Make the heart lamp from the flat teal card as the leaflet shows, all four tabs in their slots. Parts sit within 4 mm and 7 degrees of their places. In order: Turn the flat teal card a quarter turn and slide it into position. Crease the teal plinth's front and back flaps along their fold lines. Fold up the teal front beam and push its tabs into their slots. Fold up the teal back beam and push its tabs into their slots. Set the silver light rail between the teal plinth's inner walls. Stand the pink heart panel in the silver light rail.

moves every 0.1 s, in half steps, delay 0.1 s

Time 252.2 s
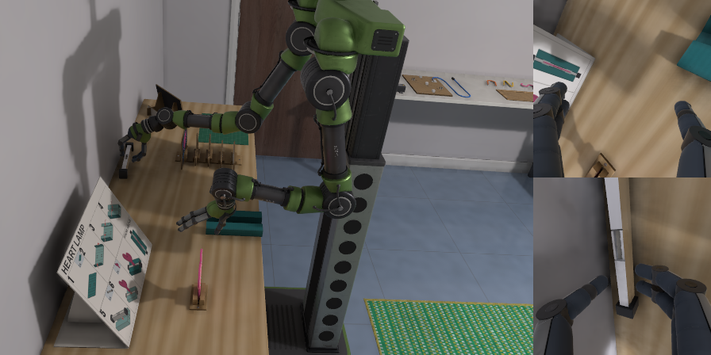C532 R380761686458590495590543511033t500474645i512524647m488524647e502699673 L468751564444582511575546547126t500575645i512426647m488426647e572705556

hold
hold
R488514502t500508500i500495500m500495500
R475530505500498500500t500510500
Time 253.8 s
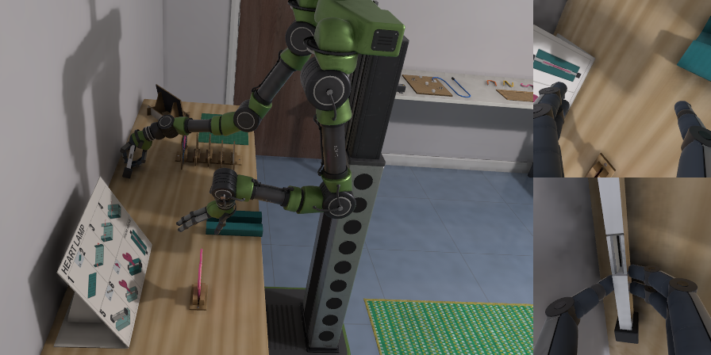C532 R382769687456590495589544512011t500487643i512515645m488515645e501698674 L468751564444582511575546547126t500575645i512426647m488426647e572705556

R544504504
R536504503
Rt500520490
R514506500
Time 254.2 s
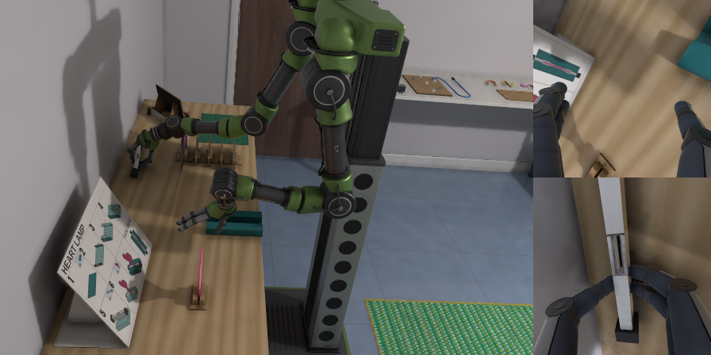C532 R388769688456590494589544512011t500487642i512515645m488515645e508701673 L468751564444582511575546547126t500575645i512426647m488426647e572705556

hold
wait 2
Rt500510496i500491497m500491497
Rt500501500i500499500m500499500
Rt500499500i500501500m500501500
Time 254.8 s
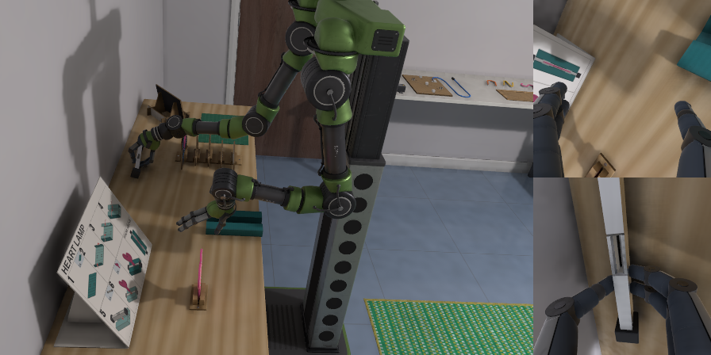C532 R389769688456590494589544512011t500487643i512515645m488515645e509702673 L468751564444582511575546547126t500575645i512426647m488426647e572705556

Rt500498500i500503500m500503500
Rt500498499i500505500m500505500
Rt500492500i500510500m500509500
Rt500485501i500512501m500514501
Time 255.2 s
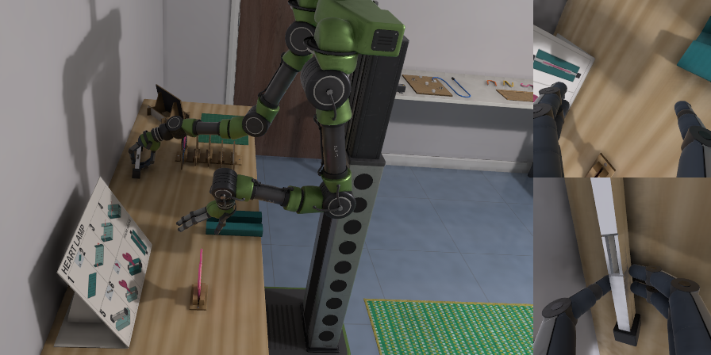C532 R389770688457590494589544512018t500482643i512517645m488518645e509702673 L468751564444582511575546547126t500575645i512426647m488426647e572705556

Rt500487502i500510501m500511501
Rt500493502i500508501m500507501
Ri500507501m500506501
Ri500507501m500506501
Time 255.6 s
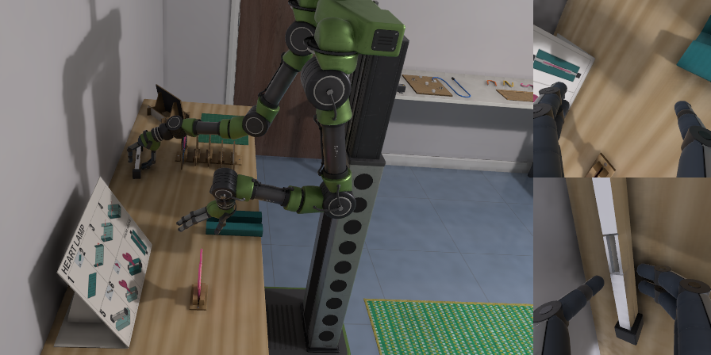C532 R389769688456590494589544512041t500469645i512527646m488527645e509702673 L468751564444582511575546547126t500575645i512426647m488426647e572705556

Ri500507501m500506502
R504492499500500498500i500508501m500507502
R502474498501500494500
R500462498502498484500i500507501m500507501
R496456499504500472500i500501501m500502500
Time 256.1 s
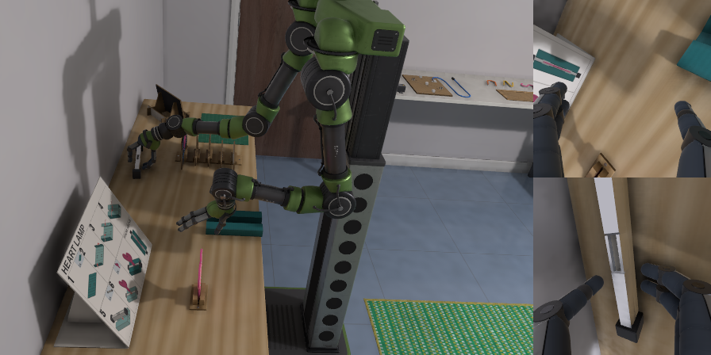C532 R389768688458590494590543512047t500468646i512533647m488532647e509702673 L468751564444582511575546547126t500575645i512426647m488426647e572705556

R496462499505500462500i500497500m500498499
R496470499506502456500i500496500m500496500
R496476499506500456500m500497500
R496480499505500458500m500498500
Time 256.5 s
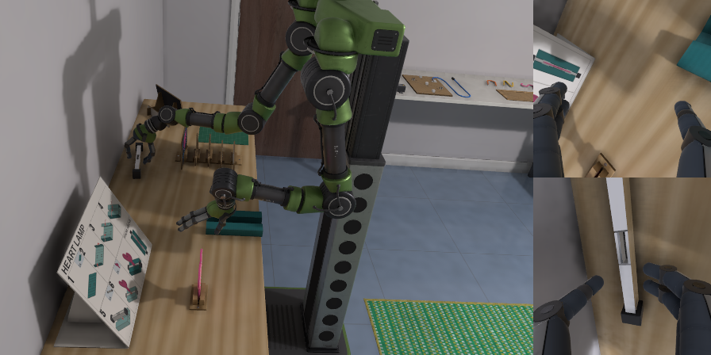C532 R389762688474597496596526513047t500468646i512533647m488533647e503699673 L468751564444582511575546547126t500575645i512426647m488426647e572705556

R498484502505500464500
R498486500504500472500
R500488500503500480500
R500492498
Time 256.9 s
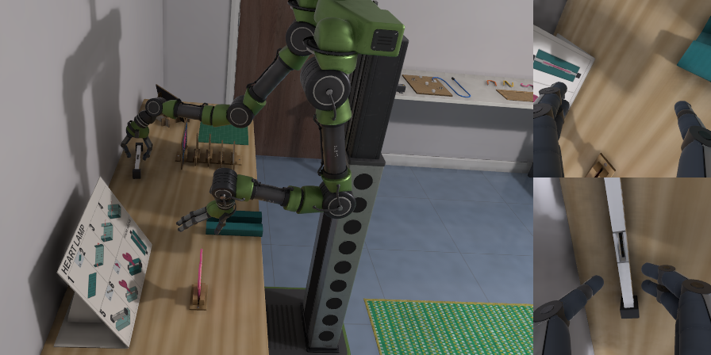C532 R388760688495600499599505514046t500468646i512532647m488531647e493694674 L468751564444582511575546547126t500575645i512426647m488426647e572705556

hold
hold
hold
R502516498500496500500t500508500i500491500m500491500
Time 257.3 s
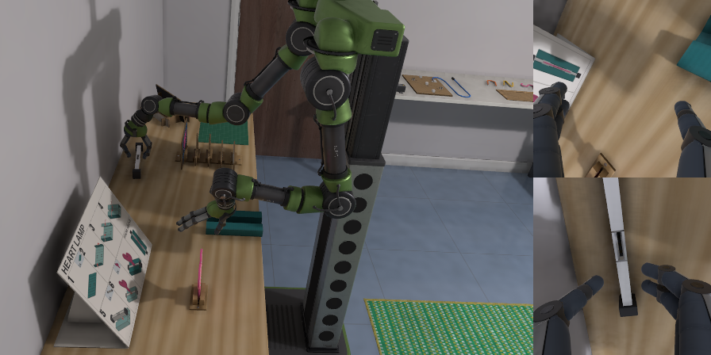C532 R388759688500600500599500514046t500468646i512532647m488531647e490692674 L468751564444582511575546547126t500575645i512426647m488426647e572705556

R503534496500494500500t500512500i500487500m500488500
R503544496500492500500t500512500i500487500m500487500
R502538498t500512500i500487500m500487500
R502524500t500504499i500496499m500496499
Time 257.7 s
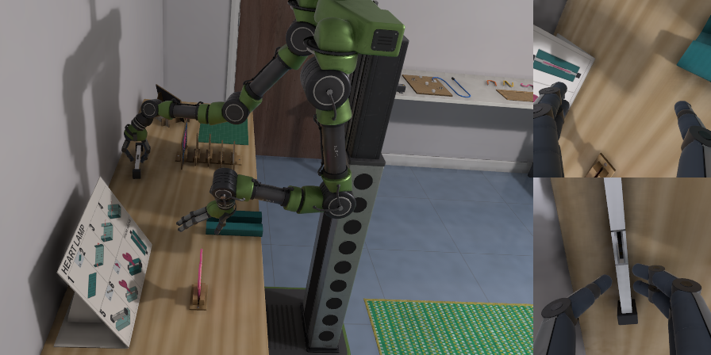C532 R388764688500600500599500517022t500480646i512519647m488519647e489691674 L468751564444582511575546547126t500575645i512426647m488426647e572705556

Rt500513495i500489496m500489496
Rt500521489i500483492m500484492
Rt500526485i500479490m500479490
R502498498t500525487m500480491
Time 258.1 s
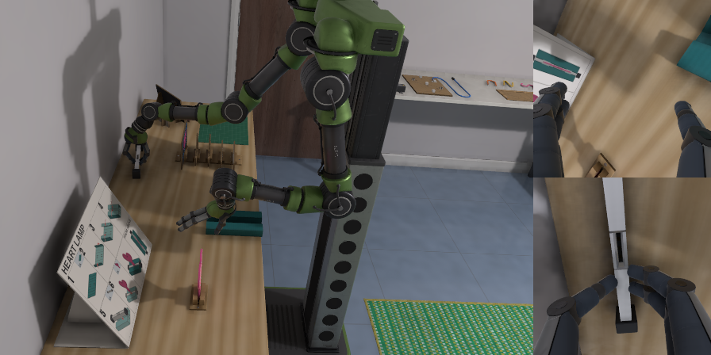C532 R388767688500600500598500518010t500487644i512514646m488514645e488691675 L468751564444582511575546547126t500575645i512426647m488426647e572705556

Rt500523488
Ri500479491
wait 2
R502486500
R502472500
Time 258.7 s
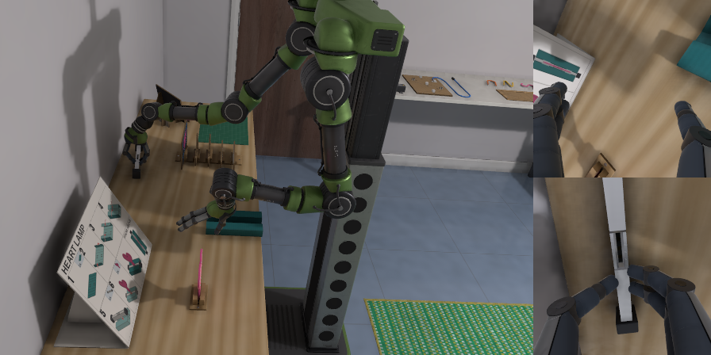C532 R388767688500600500598500518010t500487643i512514646m488514645e488691675 L468751564444582511575546547126t500575645i512426647m488426647e572705556

R502450500
R502432498
R502426498
R502430498
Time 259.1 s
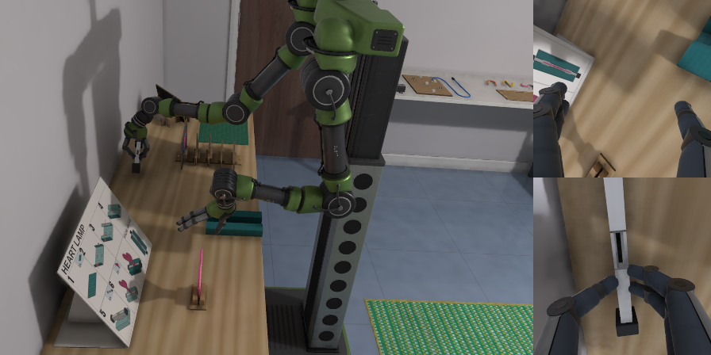C532 R388759688500600500598500518010t500487643i512514646m488514645e490692674 L468751564444582511575546547126t500575645i512426647m488426647e572705556

R502450500502500500500
hold
hold
hold
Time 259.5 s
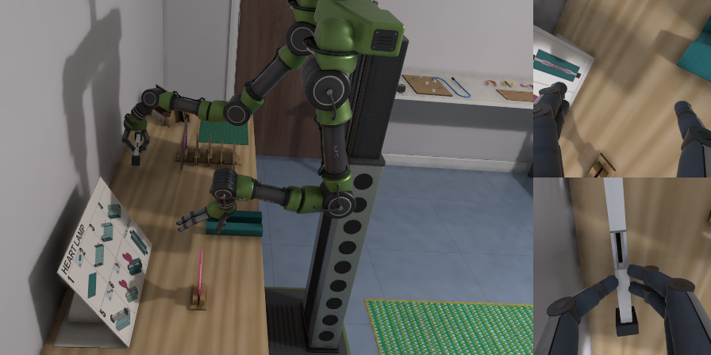C532 R389752688500600500598500518010t500487643i512514646m488514645e491692674 L468751564444582511575546547126t500575645i512426647m488426647e572705556

hold
R522496483500490500500
R545494466500478498500
R579494440500462498500
R601492424501452496500
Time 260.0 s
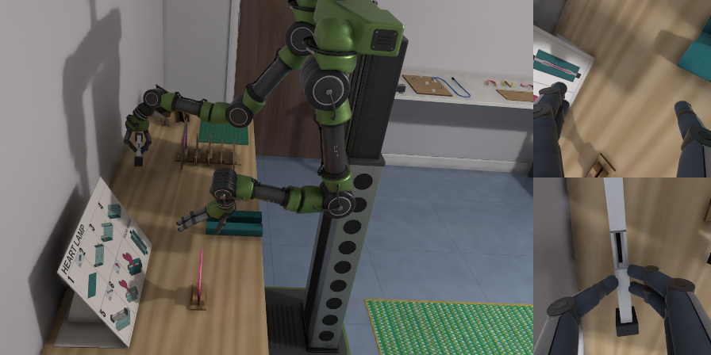C532 R392751685501600500597499524010t500487643i512514646m488514645e493694673 L467751564444582511575546547126t500575645i512426647m488426647e572705556

R616492412501448496500
R621492409501450494500
R621494409499452494500i500478490m500479491
R621496409499454494500
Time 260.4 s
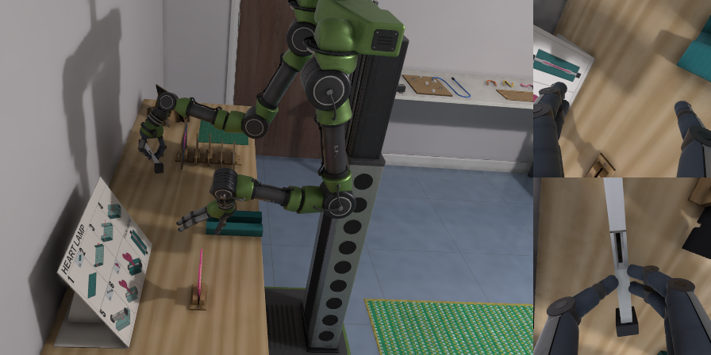C532 R411750671502600501587497550010t500487643i512514646m488514645e508702669 L468751564444582511575546547126t500575645i512426647m488426647e572705556

R621498409499458496500
R621498407499460496500
R623498407499462496500
R623496409499462496500
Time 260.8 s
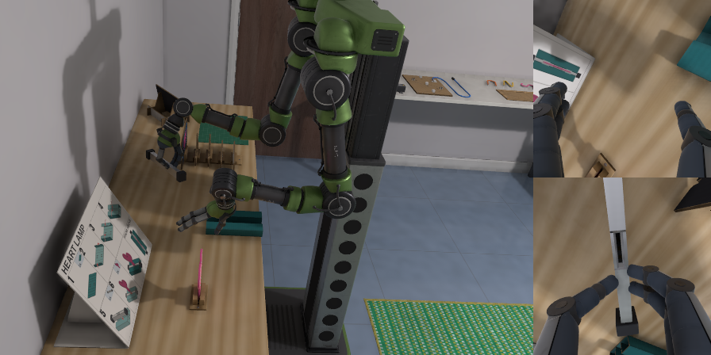C532 R430750656504600502572496569010t500487643i512514646m488514646e524706665 L468751564444582511575546547126t500575645i512426647m488426647e572705556

R623498409501462496500
R621498409501464496500
R621498409501464496500
R621498409499464496500
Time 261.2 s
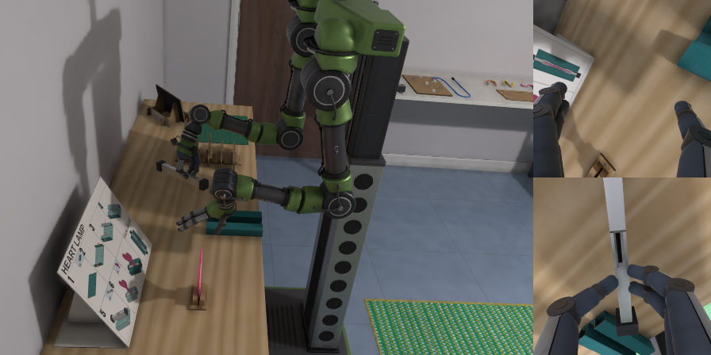C532 R450750641506600503556494583010t500487643i512514646m488514646e539708664 L468751564444582511575546547126t500575645i512426647m488426647e572705556

R621498409499464496500
R621498409499462496500
R621498409499462496500
R621498411499460496500
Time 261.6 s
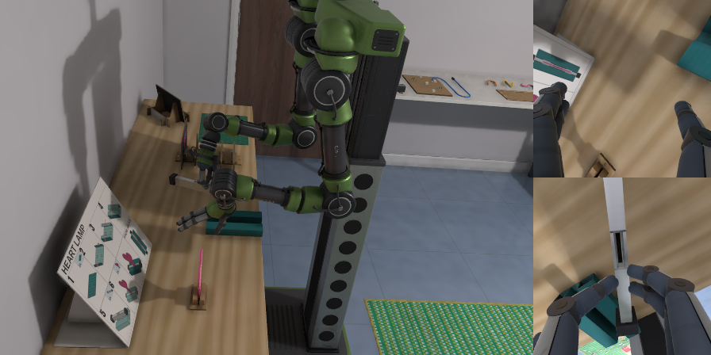C532 R470750626507600505537493593010t500487643i512514646m488514646e552707667 L468751564444582511575546547126t500575645i512426647m488426647e571705556

R621498409499458496500
R621500411499456496500t500522489i500478489
R612498416499458496500
R601500424499462494500
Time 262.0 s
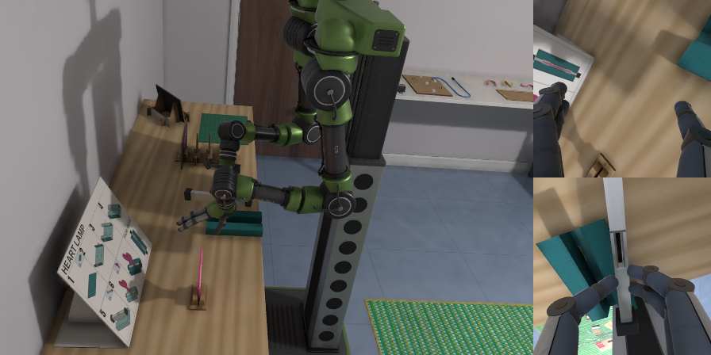C532 R489750612507600506513493599010t500487643i512514646m488514646e557706674 L468751564444582511575546547126t500575645i512426647m488426647e571705556

R581498438499468496500
R563500452499474496500
R538498471
R520498484
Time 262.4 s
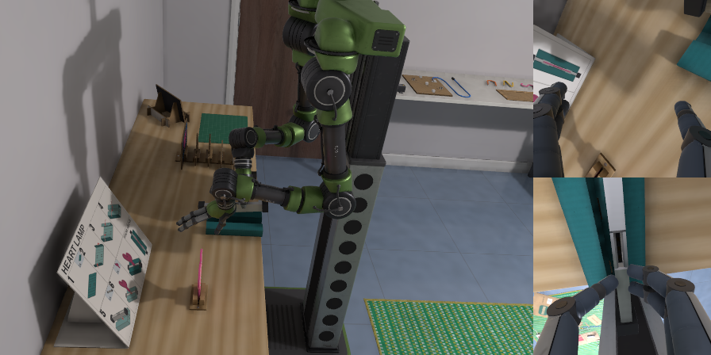C532 R502750602508599508495493600010t500487643i512514646m488514646e555706678 L468751564444582511575546547126t500575645i512426647m488426647e571705556

hold
hold
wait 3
R500500502
hold
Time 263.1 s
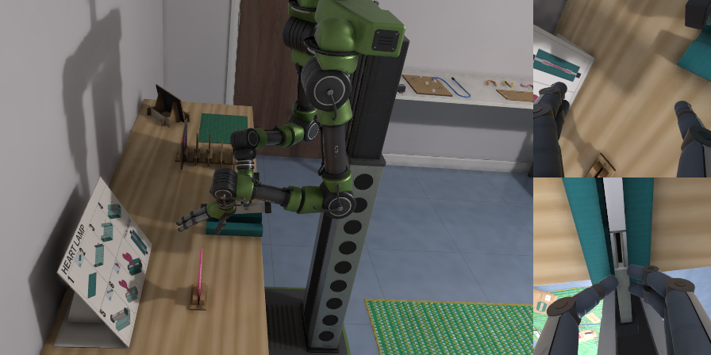C532 R504750601509599507494493600010t500487643i512514646m488514646e554706678 L468751564444582511575546547126t500575645i512426647m488426647e571705556

R500500502
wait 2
R502510498
R503524496500498502500
R503536496
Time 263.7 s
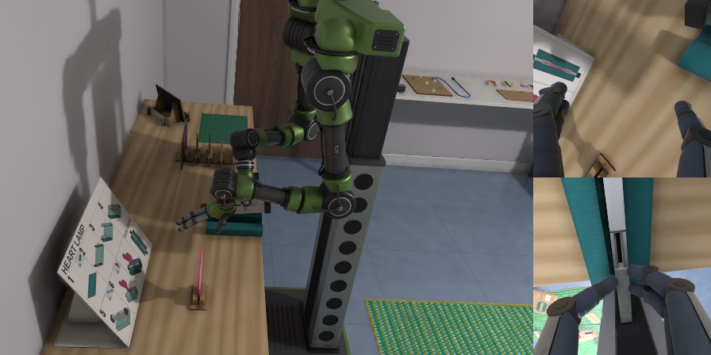C532 R504750601509599507494493600010t500487643i512514646m488514646e554706678 L468751564444582511575546547126t500575645i512426647m488426647e571705556

R502542498
R502542498
R502540500
R502534500
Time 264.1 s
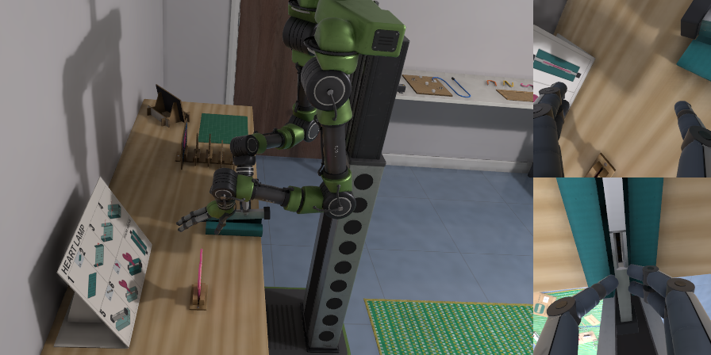C532 R504757601508599508493493599010t500487643i512514646m488514646e555706679 L468751564444582511575546547126t500575645i512426647m488426647e571705556

R502526500
R502518500
R500512500
R500506500500500498500
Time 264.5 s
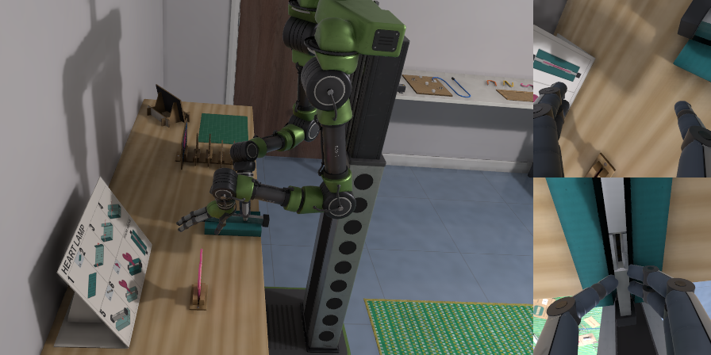C532 R504762600508599507493493600010t500487643i512513645m488514646e555706679 L468751564444582511575546547126t500575645i512426647m488426647e571705556

hold
hold
Rt500522490m500479489
hold
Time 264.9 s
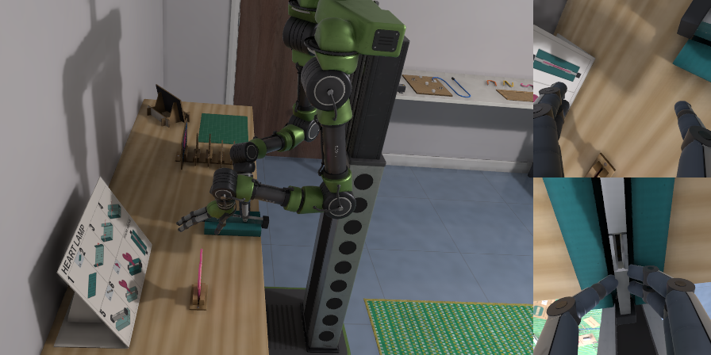C532 R504762600508599508493493600010t500487643i512513645m488514646e555706679 L468751564444582511575546547126t500575645i512426647m488426647e571705556

hold
hold
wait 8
Rt500512495i500489495m500489495 L493488495504488501500t500491500i500508500m500508500
R502494500t500501500i500499500m500499500 L481476487506474501500t500488500i500512500m500512500
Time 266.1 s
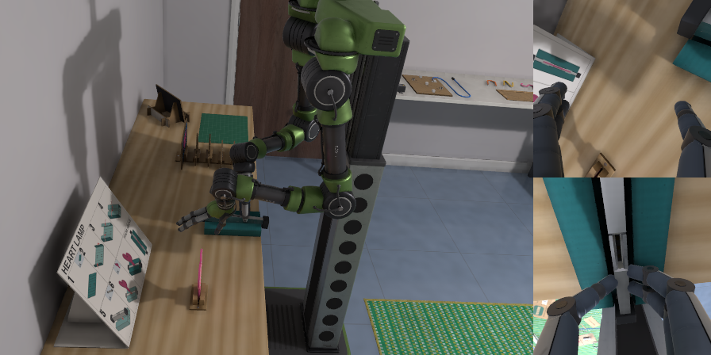C532 R504762600508599507493493600010t500486644i512513645m488513646e555706679 L468751564444582511575546547126t500575645i512427647m488427647e571705556

R502484500t500499500i500501500m500501500 L467458477512454504500t500489500i500510499m500510499
R502472500t500498500i500502500m500502500 L458446470514442504500t500489500i500509499m500510499
R500452500t500497500i500503500m500503500 L452440465518434504500t500489500i500510500m500511500
R499438504498502500500t500492500i500508500m500509500 L451440461518430502500t500489500i500511500m500512500
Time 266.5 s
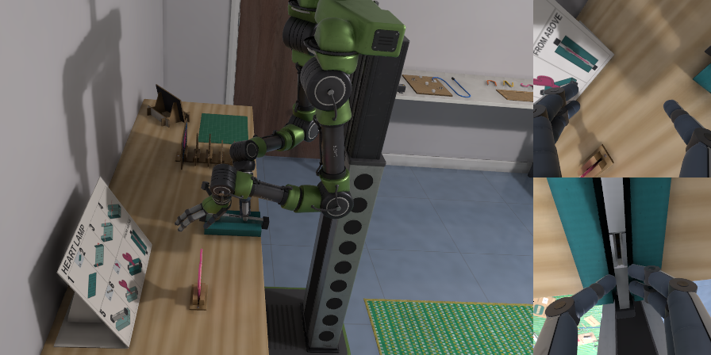C532 R504760600509599508493493600014t500484644i512515646m488515646e555706679 L462744560441581501560543567100t500559646i512441647m488442647e570705556

R500434514496510503500t500486501i500514501m500515500 L453444458518430504500t500489500i500512500m500512500
R500440528491520507500t500488501i500512501 L456452454518430504500t500489500i500511500m500511500
R499442550486534512500t500492501 L460458448518430504500t500489500i500511500m500512500
R497442568482544518500i500504500 L465464445518428504500t500489500i500512500m500512500
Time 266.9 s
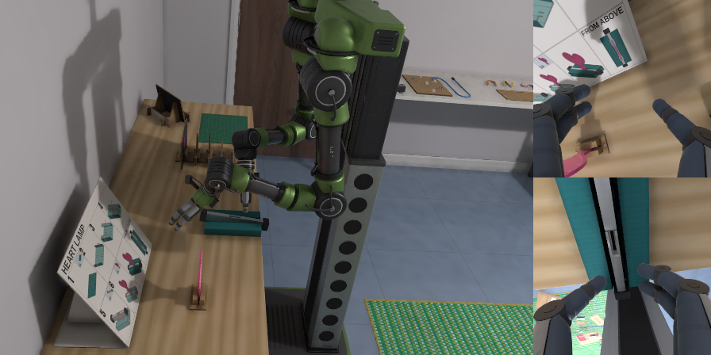C532 R504750603507600504500496600041t500471645i512528647m488529647e557705680 L454736552442580486528536589072t500545646i512455647m488456647e565706556

R496450588479552521500t500498500 L469468442518428504500t500489500i500512500m500511500
R497462600479554521500 L472474440518428504500t500496499i500503499m500503499
R496476608479554521500 L472478436518430504500t500486497i500510498m500511498
R494486606479554521500 L472482434518430504500t500496500i500503500m500503500
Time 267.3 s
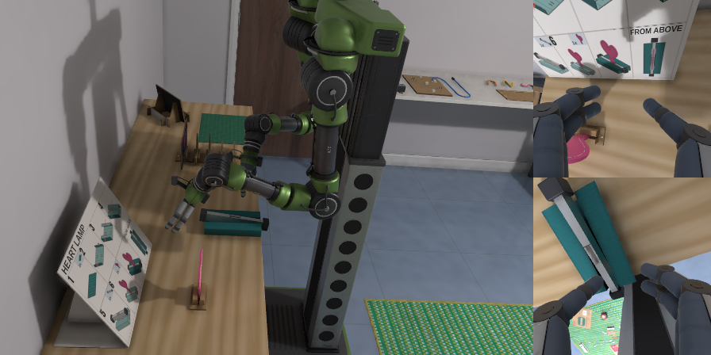C532 R502742617496600491528510596045t500468646i512531647m488531646e573698691 L449731542449582472489526596051t500534645i512466646m488467646e560707556

R496498594481550522500 L475486430518430504500t500487498i500511499m500510499
R496506578483546520500 L477488428518428504500t500504501i500499501m500498501
R498512558486536516500 L479490429518428504500
R498514542488528513500 L479490431516428504500
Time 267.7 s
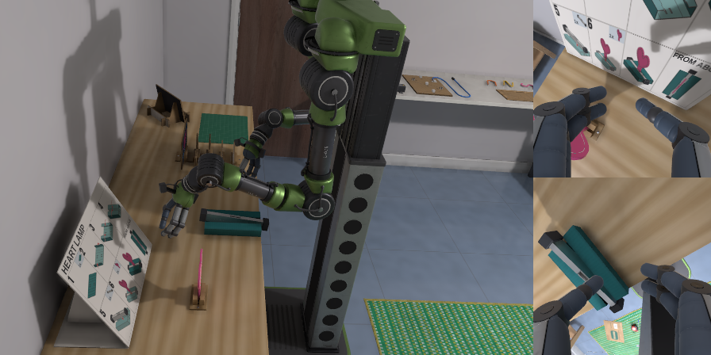C532 R501741632481597483551524583046t500468646i512531647m488531646e598685689 L445728530461584462451516586038t500527645i512472646m488473646e555708556

R499510524493518507500 L483492433516430504500
R498506512 L484492437516430504500
L492494440518430504500m500499500
L497496447518430504500
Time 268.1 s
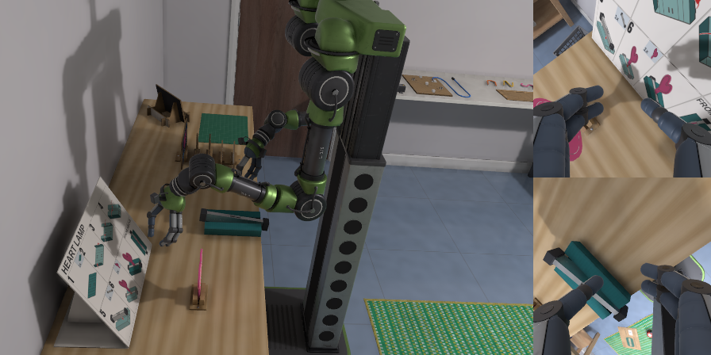C532 R501743636475595482558530576046t500468646i512531647m488531646e606680682 L442727519476587458421507561045t500532645i512469647m488470647e548708554

L506498454518430504500
L515500462518430504500
L524502471516434504500
L529504480514440502500
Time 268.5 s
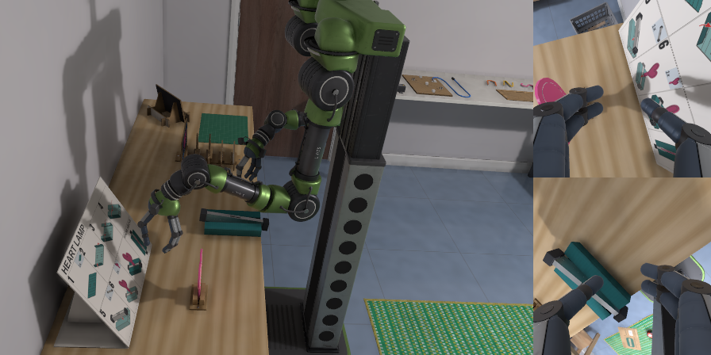C532 R500743636475595482558530576046t500468646i512531647m488531646e606680682 L444727512490591461403501526046t500532645i512469647m488469647e543708552

L526506487510452501500
L521504493508464501500
L513504496506478501500
hold
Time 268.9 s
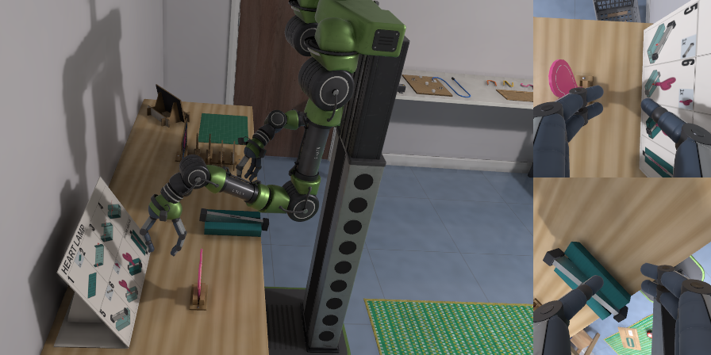C532 R501743636475595482558530576046t500468646i512531647m488531646e606680682 L448728509500594465400499499046t500532645i512469647m488469647e542708552

hold
L502498500
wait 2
B496500500
B483500500
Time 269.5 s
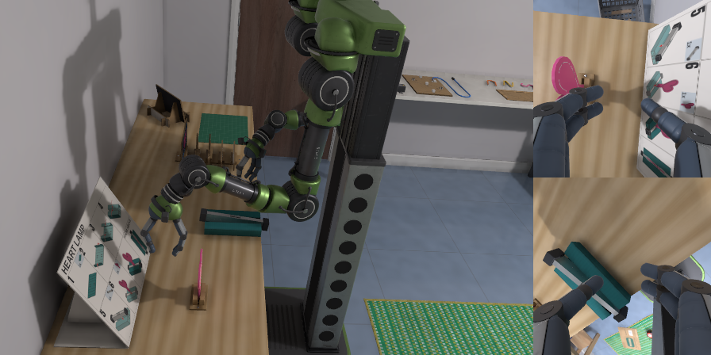C532 R500743636475595482558530576046t500468646i512531647m488531646e606680682 L448728509501594466400499496046t500532645i512469647m488469647e542708552

B467500500
B453500500
B449500500
B453500500
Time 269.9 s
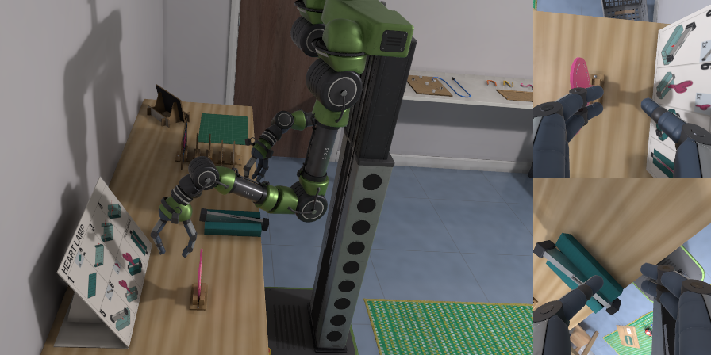C532 R510743636476595482558529576046t500468646i512531647m488531646e618680683 L458729510501594466400500496046t500532645i512469647m488469647e554708553

B467499500
B485499500
hold
hold
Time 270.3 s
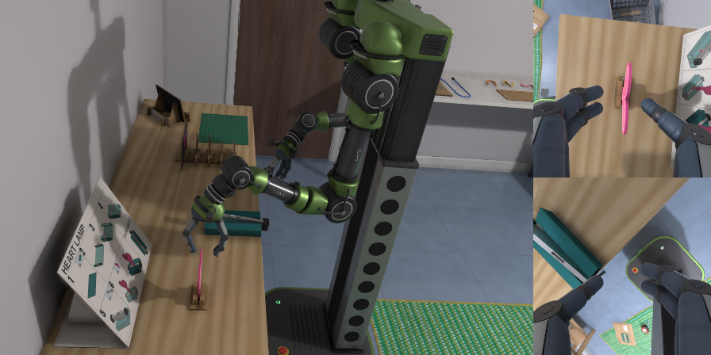C532 R529742637474595482558530576046t500468646i512531647m488531646e632680683 L477727511500594466400498496046t500532645i512469647m488469647e568708554

hold
hold
hold
hold
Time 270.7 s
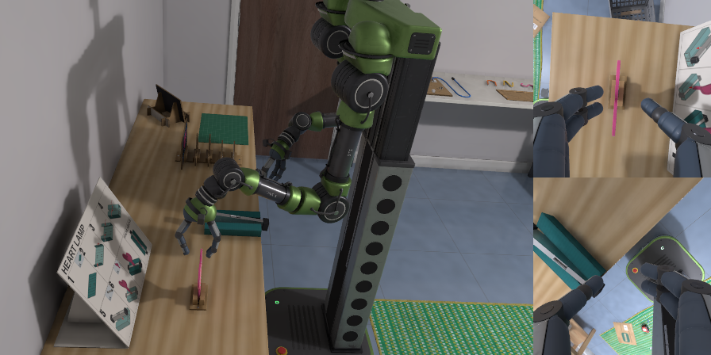C532 R524743637476595482558529576046t500468646i512531647m488531646e631680684 L472729511501594466400500496046t500532645i512469647m488469647e567708554

hold
hold
hold
hold
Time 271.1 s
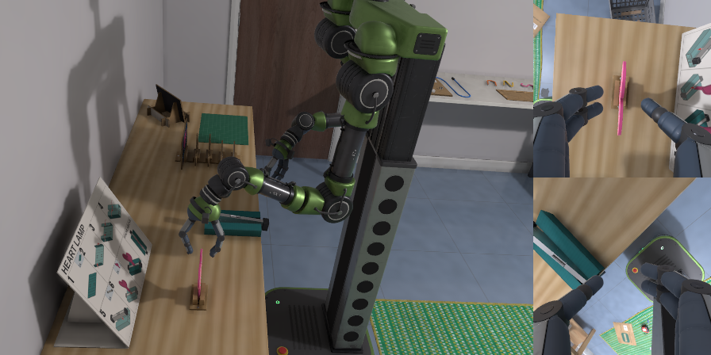C532 R526743637475595482558530576046t500468646i512531647m488531646e632680684 L474728511500594466400499496046t500532645i512469647m488469647e568708554

hold
hold
L504518503t500496500i500504500m500504500
L504540503t500495500i500505500m500505500
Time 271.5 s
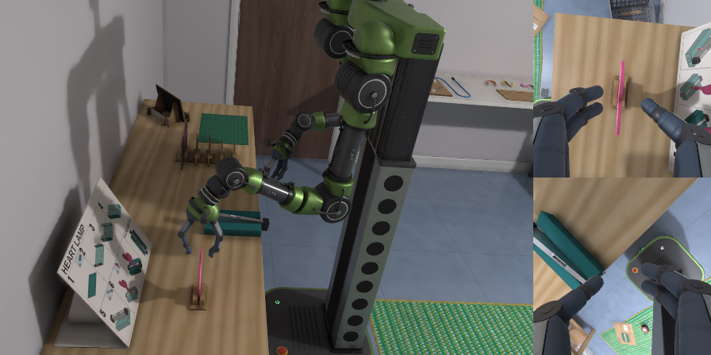C532 R526743637475595482558530576046t500468646i512531647m488531646e631680684 L473728511501594466400499496046t500532645i512469647m488469647e567708554

L504564503i500505500m500505500
L504572503498498498500t500495500i500505500m500505500
L504574503t500495500i500505500m500505500
L504568503t500495500i500505500m500505500
